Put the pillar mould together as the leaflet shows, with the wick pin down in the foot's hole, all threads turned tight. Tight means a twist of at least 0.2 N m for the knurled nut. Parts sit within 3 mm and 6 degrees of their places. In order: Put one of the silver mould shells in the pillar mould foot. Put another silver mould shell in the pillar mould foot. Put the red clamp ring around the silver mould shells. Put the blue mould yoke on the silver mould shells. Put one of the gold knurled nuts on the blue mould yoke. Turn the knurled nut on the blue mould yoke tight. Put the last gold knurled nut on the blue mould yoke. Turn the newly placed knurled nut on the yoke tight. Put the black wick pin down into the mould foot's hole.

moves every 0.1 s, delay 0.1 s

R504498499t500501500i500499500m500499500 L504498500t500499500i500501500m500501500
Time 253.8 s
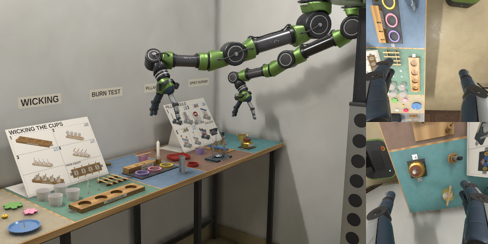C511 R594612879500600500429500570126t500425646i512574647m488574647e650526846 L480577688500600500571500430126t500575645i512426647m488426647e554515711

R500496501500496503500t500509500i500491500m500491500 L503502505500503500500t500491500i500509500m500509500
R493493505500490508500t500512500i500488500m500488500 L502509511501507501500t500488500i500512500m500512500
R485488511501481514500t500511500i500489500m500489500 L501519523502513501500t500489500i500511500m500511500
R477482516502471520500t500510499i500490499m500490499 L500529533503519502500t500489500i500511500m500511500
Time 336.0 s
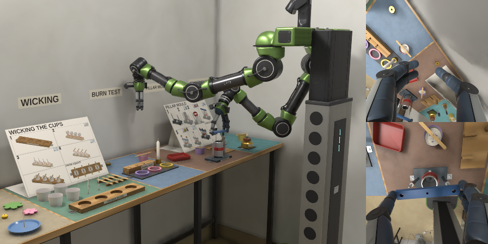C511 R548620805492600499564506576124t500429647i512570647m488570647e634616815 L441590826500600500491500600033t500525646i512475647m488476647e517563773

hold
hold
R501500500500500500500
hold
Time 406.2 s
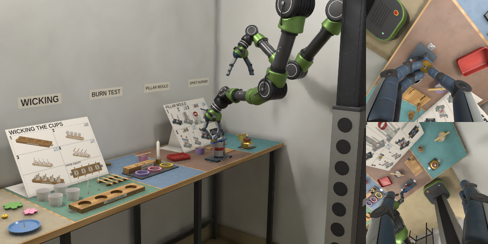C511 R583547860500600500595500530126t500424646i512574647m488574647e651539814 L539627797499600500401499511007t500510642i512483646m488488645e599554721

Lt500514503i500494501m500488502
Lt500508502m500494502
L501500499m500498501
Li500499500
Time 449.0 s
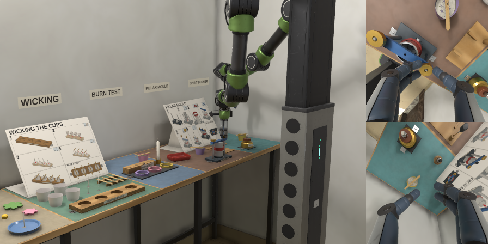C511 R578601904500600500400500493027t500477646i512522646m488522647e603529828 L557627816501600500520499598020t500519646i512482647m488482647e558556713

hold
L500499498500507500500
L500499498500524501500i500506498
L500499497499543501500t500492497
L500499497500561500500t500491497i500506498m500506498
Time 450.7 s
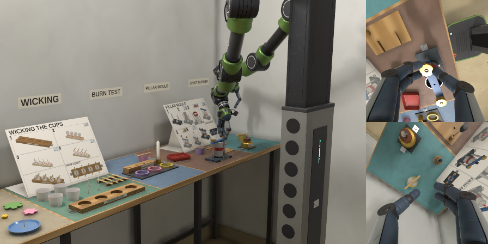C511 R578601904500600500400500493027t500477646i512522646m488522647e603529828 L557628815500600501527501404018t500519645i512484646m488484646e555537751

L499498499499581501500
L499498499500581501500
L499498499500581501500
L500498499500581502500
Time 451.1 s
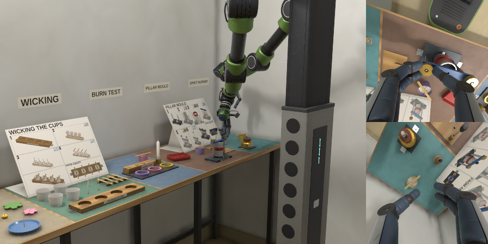C511 R578601904500600500400500493027t500477646i512522646m488522647e603529828 L557628815502600501443501418018t500519645i512483646m488484646e561538750

L500498499500581502500
L500498499500581502500
L500498499501582502500
L500498499501582502500
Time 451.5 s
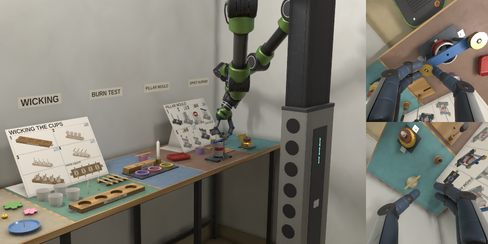C511 R578601904500600500400500493027t500477646i512522646m488522647e603529828 L556628815502600499400502492018t500518645i512483646m488483646e564547736

L501498499502581501500
L501498499502578501500
L501498499502574501500
L501498499503565501500
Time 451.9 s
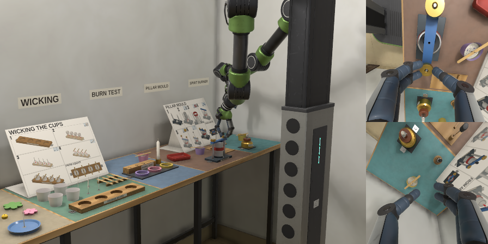C511 R578601904500600500400500493027t500477646i512522646m488522647e603529828 L557628816501600498430502571018t500519645i512483646m488484646e562554721

L500498499503552500500
L500498499503534500500
hold
hold
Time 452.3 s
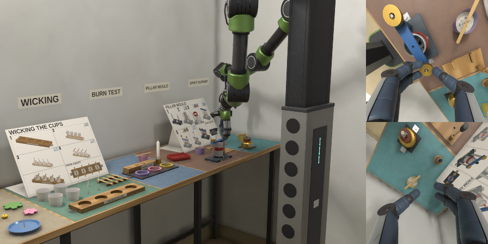C511 R578601904500600500400500493027t500477646i512522646m488522647e603529828 L557628816500600499477501597018t500518645i512483646m488483646e559556714

hold
hold
hold
L500495498t500495498i500503499m500504499
L500493498500496500500t500501500i500501500m500501500
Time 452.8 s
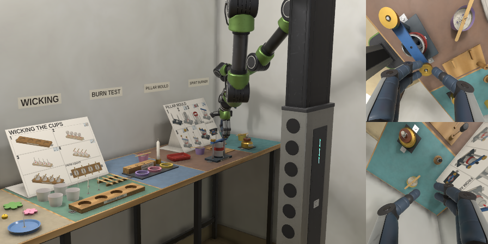C511 R578601904500600500400500493027t500477646i512522646m488522647e603529828 L557628816500600500481500598018t500518645i512483646m488483647e559556713

L500493498500481500500t500502500i500498500m500499500
L500495498500462500500t500503500i500497500m500497500
L500497498500445500500t500504500i500496500m500496500
L500499499500433500500t500503500m500496500
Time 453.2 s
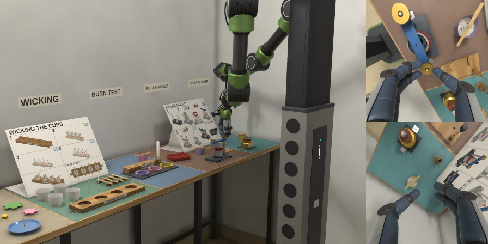C511 R578601903500600500400500493027t500477646i512522646m488522647e603529828 L557626815501600500458501591022t500521646i512481646m488481647e560556713

L499499501500426501500
L499499501500422501500i500499500
L499498500500420502500i500499500
L499498499500420502500
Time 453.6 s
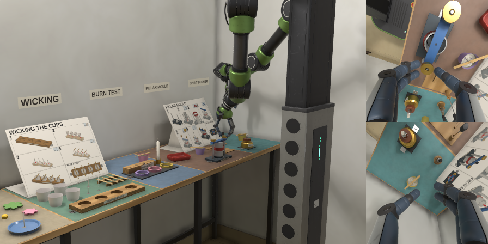C511 R578601904500600500400500493027t500477646i512522646m488522647e603529828 L557626815502600500406502533027t500523646i512479647m488478647e562553723

L499498498499420501500
L499498497499420501500
L500498497498420500500
L500498496498420500500
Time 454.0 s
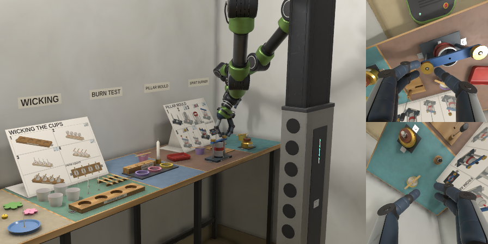C511 R578601904500600500400500493027t500477646i512522646m488522647e603529828 L557626816500600502415501448028t500523646i512478647m488478647e564545739

L500497496498419499500
L500497496498419499500
L501497497499419499500
L501498497499420498500
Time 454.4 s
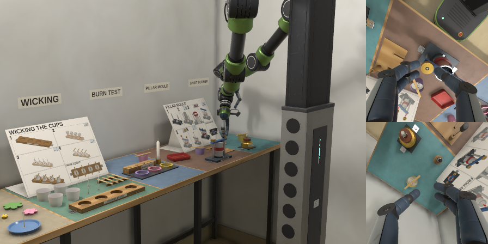C511 R578601904500600500400500493027t500477646i512522646m488522647e603529828 L557626816499600501486501401028t500523646i512478647m488478647e560537751

L501498497499420498500
L501499497500419498500
L502499498500419498500
L502499498501419498500
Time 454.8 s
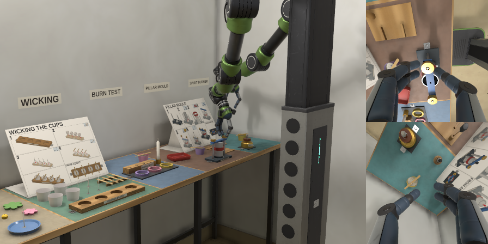C511 R578601904500600500400500493027t500477646i512522646m488522647e603529828 L556626815498600500567502426028t500523646i512478647m488478647e554539748

L503498499501419498500
L502498499502419498500
L502498499502419498500
L502499499502419498500
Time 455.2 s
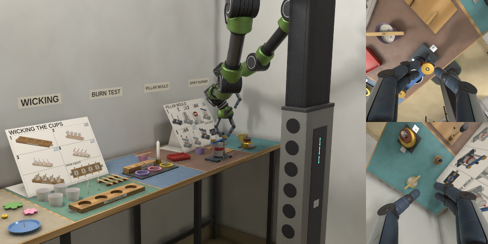C511 R578601904500600500400500493027t500477646i512522646m488522647e603529828 L557626815498600499600503505028t500523646i512478647m488478647e553548734

L501499500502420498500
L501500500503422499500
L501501501503431500500
L501502501504442500500
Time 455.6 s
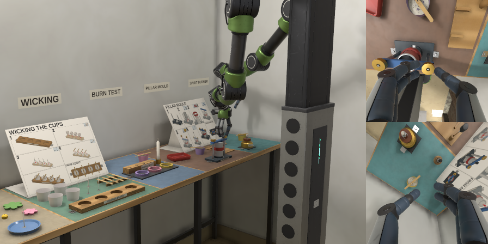C511 R578601904500600500400500493027t500477646i512522646m488522647e603529828 L557627815499600497560503580028t500523646i512478647m488478647e555554719

L501502502504461500500
L501501501503478500500
hold
hold
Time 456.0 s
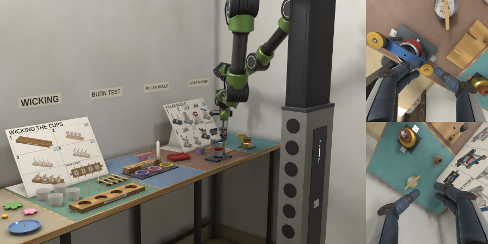C511 R578601904500600500400500493027t500477646i512522646m488522647e603529828 L557627816500600500521500598028t500523646i512478647m488478647e558556713

hold
hold
Lt500495500i500505500m500506500
hold
Lt500495500i500505500
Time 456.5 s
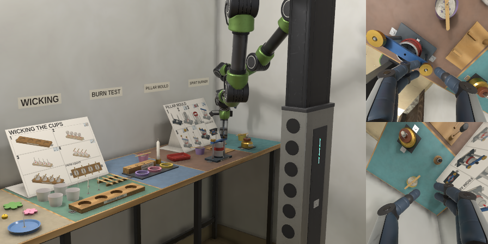C511 R578601904500600500400500493027t500477646i512522646m488522647e603529828 L557627816500600500520500598027t500523646i512479647m488479647e558556713

Lt500495500i500502500m500501500
Lt500496499i500503499m500504499
Lt500493497i500506498m500507497
Lt500490495i500509497m500510496
hold
L500499498500507500500t500490496i500509497m500510497
L500499498500524500500
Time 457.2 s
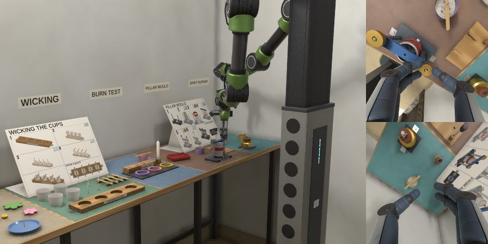C511 R578601904500600500400500493027t500477646i512522646m488522647e603529828 L557627816500600500520500598018t500518645i512483647m488483647e558556713

L500499497499543500500
L500500497500561500500
L501499498500572499500
L501499498501578498500
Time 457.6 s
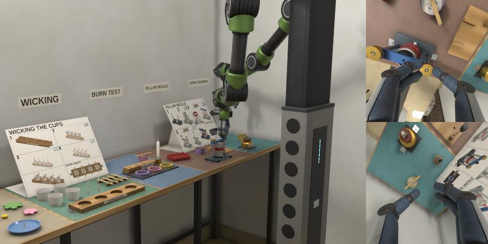C511 R578601904500600500400500493027t500477646i512522646m488522647e603529828 L557628816499600499554502584018t500519645i512484646m488484646e556555716

L501499498500580498500i500506498m500506498
L500499498500581498500
L500499498500581499500
L500498498499581499500
